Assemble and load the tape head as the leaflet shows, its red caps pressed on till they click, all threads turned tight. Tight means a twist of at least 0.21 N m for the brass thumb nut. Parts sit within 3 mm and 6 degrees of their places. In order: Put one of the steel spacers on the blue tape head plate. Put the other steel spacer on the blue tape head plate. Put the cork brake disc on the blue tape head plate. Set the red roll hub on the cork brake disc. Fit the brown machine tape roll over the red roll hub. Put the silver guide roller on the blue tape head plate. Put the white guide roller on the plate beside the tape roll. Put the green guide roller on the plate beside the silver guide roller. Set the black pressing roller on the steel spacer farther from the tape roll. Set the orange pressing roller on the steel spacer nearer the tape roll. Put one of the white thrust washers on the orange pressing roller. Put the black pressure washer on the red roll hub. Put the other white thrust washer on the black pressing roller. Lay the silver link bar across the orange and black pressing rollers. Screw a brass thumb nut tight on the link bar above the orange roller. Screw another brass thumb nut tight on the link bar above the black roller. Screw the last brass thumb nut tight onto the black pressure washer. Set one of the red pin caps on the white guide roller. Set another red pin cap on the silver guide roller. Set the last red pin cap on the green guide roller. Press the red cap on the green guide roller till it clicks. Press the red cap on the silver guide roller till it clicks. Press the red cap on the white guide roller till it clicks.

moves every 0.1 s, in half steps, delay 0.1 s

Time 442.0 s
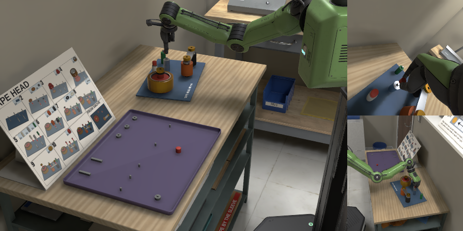C532 R490705700500600500494500600005t515532624i516560626m507545562r490542556e563676660

R502516499
R500512500
R500506500
hold
hold
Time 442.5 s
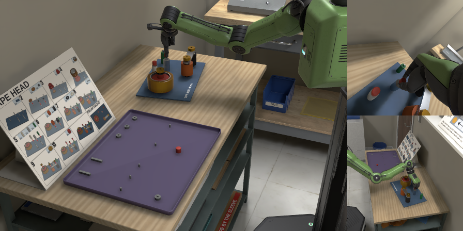C532 R490708700500600500494500600005t515532624i516560626m507545562r490542556e563677660

hold
R500502500
R500508500
R500512500500498500500
R500512500
R502508499
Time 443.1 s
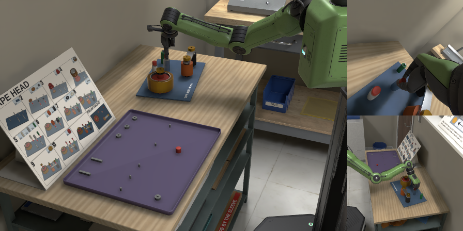C532 R490710700500600500493500600005t515532624i516559626m507545562r490542556e564678659

R502504499
R500502500
hold
hold
Rt500508497i501491497r500501500
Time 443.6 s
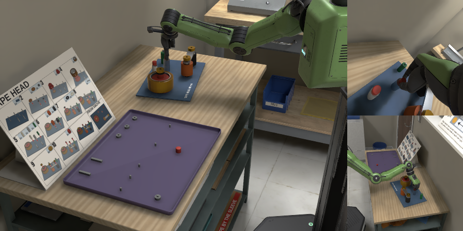C532 R490710700500600500493500600005t515532624i516559626m507545562r490543556e564678659

R500502500t500503499i500497499r500501500
Rt500499500i500501500r500499500
R499498498t501498500i500502500r500499500
R499490498t501497500i500503500
R501478497t500496500i499504500
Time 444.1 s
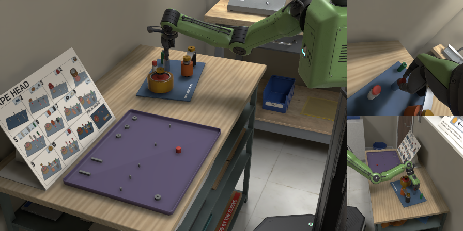C532 R490710700500600500493500600009t515529624i516562626m507545562r490542556e564678659

R501464491t500496500i500506500m500499505r500499504
R500458478500498500500i500505500m500499504r500499505
R500462451500490500500t500499500m499499507r500499505
R501472420500482500500m499500506r500499506
R504480402500474500500m500500506r500499505
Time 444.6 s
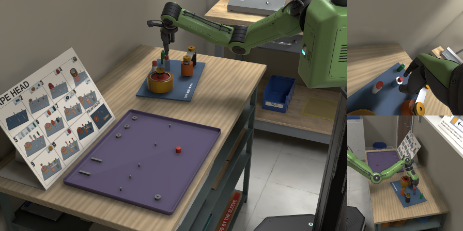C532 R490701690499600501487499599015t515526624i515568626m506543570r490541562e564679658

R504486397499468498500m500500504
R504490402499466498500r500500502
R504494406498466501500
R504496412500464500500
R505496416499464498500
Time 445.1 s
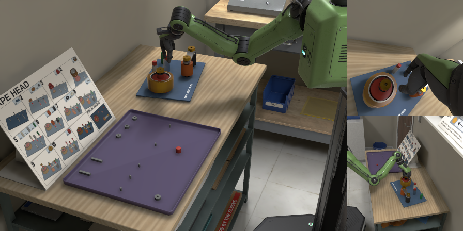C532 R492698664499600501457499590015t515526624i515568626m506543574r490540566e567688651

R506498418499464498500
R507498420498464501500
R507500420498464501500
R508500422500464500500
R509500425499464498500
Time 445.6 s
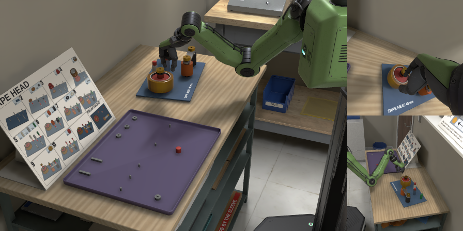C532 R494698643499600501429499570015t515526624i515568626m506543574r490540566e568695642

R509502425499466498500
R511502425498466501500
R511500425498464501500
R512500426500464500500
R514500426500464500500
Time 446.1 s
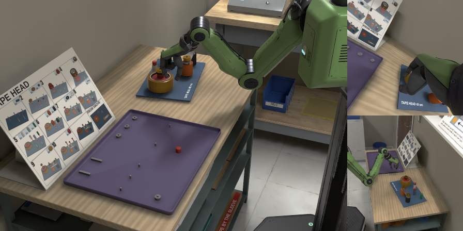C532 R497698622499600500409499540015t515526624i515568626m506543574r490540566e569701629

R514502426500464500500
R514502426499464498500
R516502427499464498500
R517502429500466500500
R516502431498466501500
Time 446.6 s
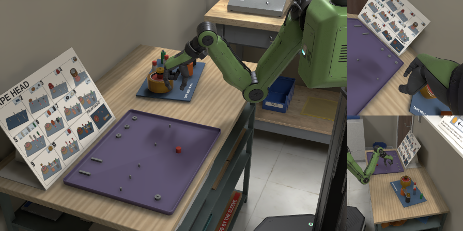C532 R501698603499600500400499508015t515526624i515568626m506543574r490540566e571705613

R515502434500468500500
R513502445500474500500
R510504460500480500500
R507504474500488500500
R504502483499492498500
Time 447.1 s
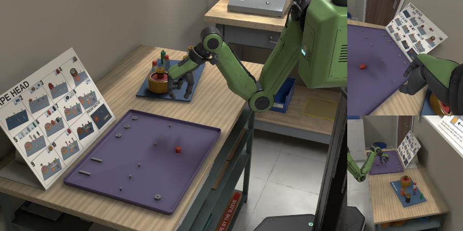C532 R504699592499600500401499489015t515526624i515568626m506543574r490540566e574707601

hold
hold
hold
B500500504
B500500518
B500500536
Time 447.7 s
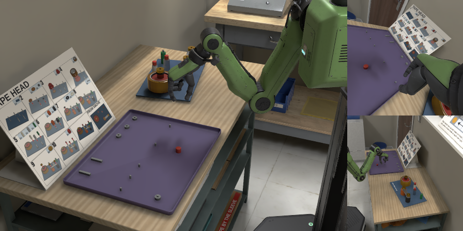C532 R504699590500600500401500487015t515526624i515568626m506543574r490540566e573706599

R499502496 B500500553
B500500561
R501500497 B500500563
B500500557
B500500546
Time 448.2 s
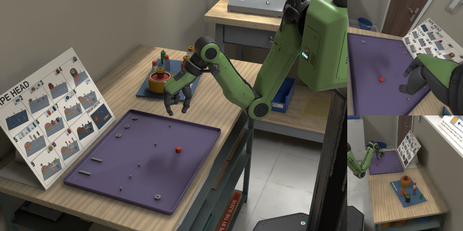C532 R501699564500600500406500467015t515526624i515568626m506543574r490540566e567706586

B500500528
R501500502
R500500504
hold
hold
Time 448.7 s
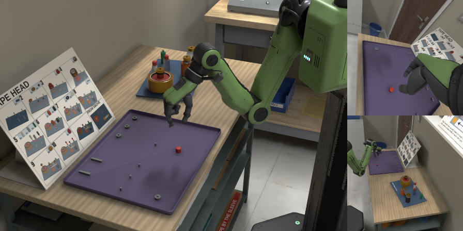C532 R502699555500600500408500460015t515526624i515568626m506543574r490540566e566707584

hold
R500508500
R501518502
R501532502
R500542500
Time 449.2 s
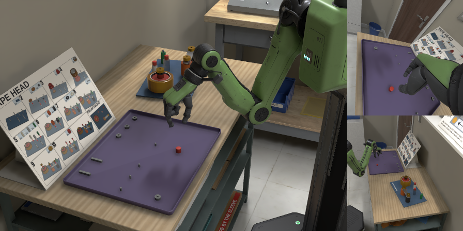C532 R502703556500600500408500461015t515526624i515568626m506543574r490540566e569708585

R500548500500502500500
R500550500
R500542500
R500532500
R500520500
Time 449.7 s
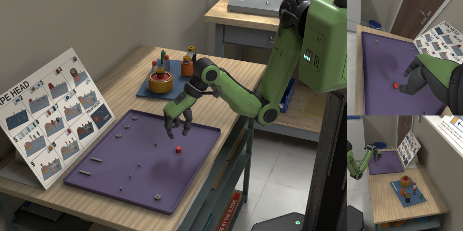C532 R502714556500600500408500461015t515526624i515568626m506543574r490540566e576711588

R500512500
R500506500
hold
hold
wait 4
R500510500
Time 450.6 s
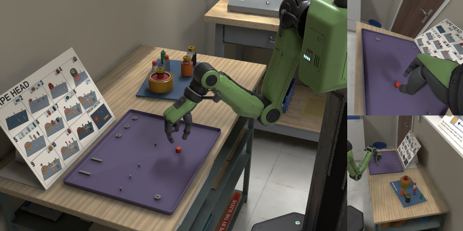C532 R502716556500600500408500461015t515526624i515568626m506543574r490540566e577711588

R500522500
R500532500
R500538500
R500534500
R500522500
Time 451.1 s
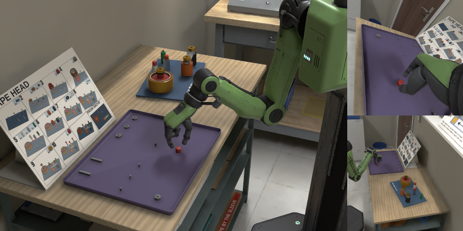C532 R502724556500600500408500461015t515526624i515568626m506543574r490540566e582712590

R500514500
hold
R500502500
hold
hold
hold
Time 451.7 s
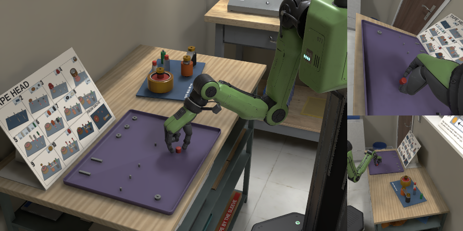C532 R502726556500600500408500461015t515526624i515568626m506543574r490540566e583712590

Rt500504500i500494500
hold
Rt500504500i500493499
Rt500504500i501493499
hold
Rt500499500i499500500
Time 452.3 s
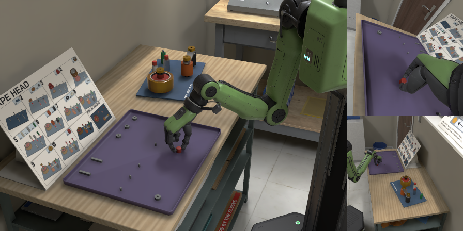C532 R502726556500600500408500461006t515530625i516560625m506543574r490540566e583712590

Rt500504499i500497499r500500499
Rt501509497i501492497m500500497r500500497
Rt501511497i502490497
Rm500500497r500500497
Rt501510497i502490497m500500497r500500497
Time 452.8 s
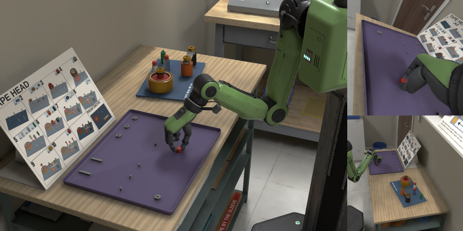C532 R502726556500600500408500461005t515532624i516559625m506543571r490540563e582712590

Ri501490497m500500497r500500497
Rm500500497r500500497
Rm500500497r500501497
hold
R500494500m500500497r500501498
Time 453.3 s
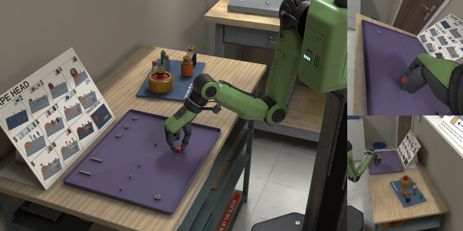C532 R502726556500600500408500461005t515532624i516559625m506544566r490541558e582712590

R500484500
R500470500m500501497r500501498
R500454500
R494440511500506500500
R483428528500514500500
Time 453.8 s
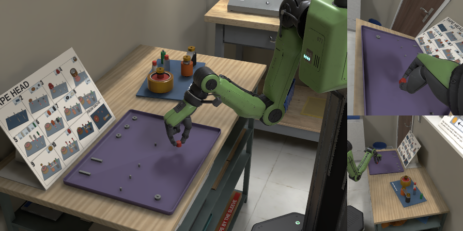C532 R501716556500600500407500463005t515532624i516559625m506545563r490542556e577711589

R475430545500524500500
R466444556500532500500
R464458562500536500500
R463466564500536500500
R464474566502536499500
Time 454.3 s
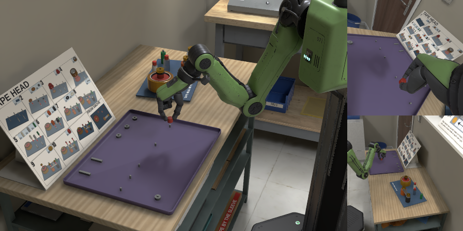C532 R493702571500600500400500491005t515532624i516559625m506545563r490542556e561706600

R466480565502536499500
R466484565500536500500
R466486565500536500500
R466488567500536500500
R467492569500536500500
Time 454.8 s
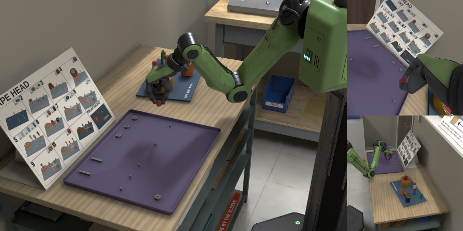C532 R484698588500600500403500525005t515532624i516559625m506545563r490542556e552700612

R465494570501536502500
R465496570500536500500
R468498571502536499500
R469500573502536499500
R467500573501536502500
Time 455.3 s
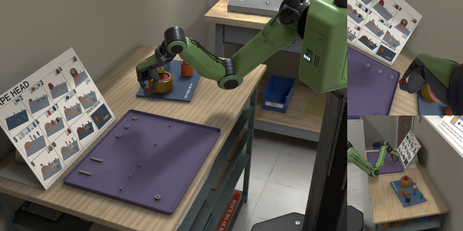C532 R474697609501600500419501559005t515532624i516559625m506545563r490542556e547692623

R466500576501536502500
R467498580500536500500
R467498584502536499500
R465500589501536502500
R462500595501534502500
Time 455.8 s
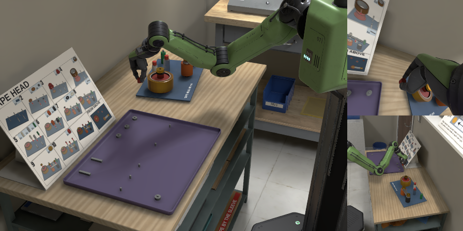C532 R465697629500600500440500580005t515532624i516559625m506545563r490542556e542684631

R462500599500532500500
R463500601500528500500
R463500603503520501500
R465502602503514501500
R470502594501510502500
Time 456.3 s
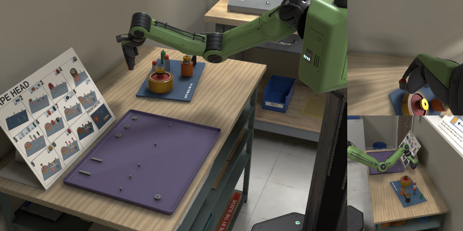C532 R454698659501600500462501592005t515532624i516559625m506545563r490542556e535672637

R473502579
R479502562
R485502545503496501500
R490502530
R493502520
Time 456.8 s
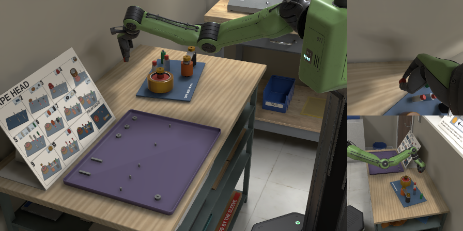C532 R450698672500600500461500592005t515532624i516559625m506545563r490542556e532665639

R497502510500498500500
hold
hold
hold
hold
R500500500 B500500496
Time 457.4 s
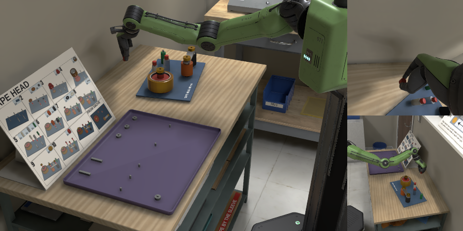C532 R450698673500600500461500592005t515532624i516559625m506545563r490542556e532664639

B500500483
B500500464
R501500504 B500500448
R502500506 B500500439
B500500438
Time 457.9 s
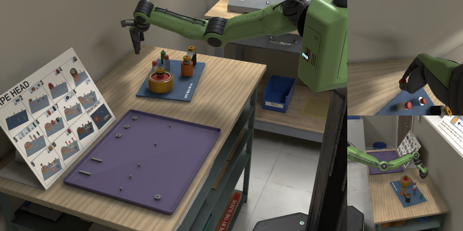C532 R470699702500600500476500597005t515532624i516559625m506545563r490542556e543664652

B500500444
B500500456
B500500472
hold
R498500494
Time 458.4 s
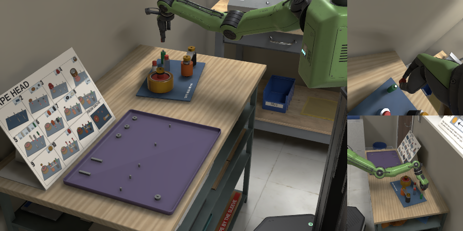C532 R487699720500600500488500599005t515532624i516559625m506545563r490542556e556664663

hold
hold
hold
R503510501
R503520501500502500500
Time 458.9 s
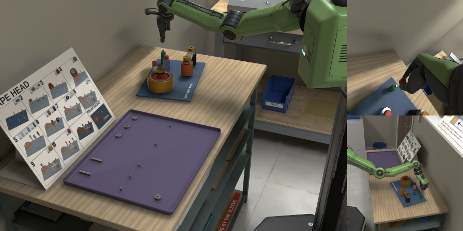C532 R486699719500600500487500599005t515532624i516559625m506545563r490542556e556665663

R500522500
R500518500
R500510500
R500504500
hold
